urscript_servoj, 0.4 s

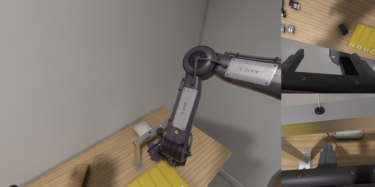R joints 95 2 -145 105 -57 -54 -151, 498 -115 83, 76 -13 -64, -17 -98 0, 0. L joints -23 129 27 116 -71 31 138, 424 321 344, 0 0 -100, 0 -100 0, 110. Torso joints 811. Base. Camera 245 194 671, 59 -60 -55, -73 -68 -4
servoj([1.6529, 0.0299, -2.5319, 1.8256, -0.9985, -0.9490, -2.6327]) # right
rq_move(255) # right
servoj([-0.3987, 2.2524, 0.4725, 2.0220, -1.2472, 0.5386, 2.4094]) # left
rq_move(0) # left
set_torso([0.811])
set_base([0.000, 0.000, 0.0000])

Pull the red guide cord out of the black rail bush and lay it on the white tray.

servoj([1.6562, 0.0309, -2.5309, 1.8281, -1.0001, -0.9473, -2.6330]) # right
